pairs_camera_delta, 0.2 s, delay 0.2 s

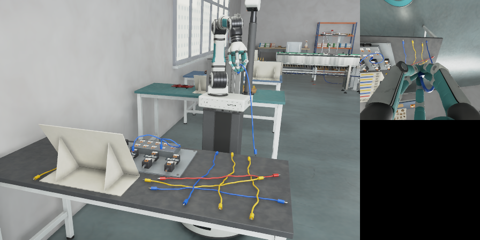R 325 -280 1675, 8 100 3, 37 0 -93, 11, tips 0 -12 145, 11 -4 146, 9 11 145, -9 11 145, -11 -3 146. Base. Camera 1499, 1 -96 -29

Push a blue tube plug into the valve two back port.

position x=+0 y=-1 z=+1 rotation rx=-0.1 ry=+0.0 rz=-0.1 grip=+2 thumb thumb_x=+0 thumb_y=+16 thumb_z=-10 index index_x=-32 index_y=+10 index_z=-28 middle middle_x=-25 middle_y=-22 middle_z=-24 ring ring_x=+25 ring_y=-24 ring_z=-27 little little_x=+33 little_y=+9 little_z=-28 | base forward=-34 left=-51 turn_left=+0.0
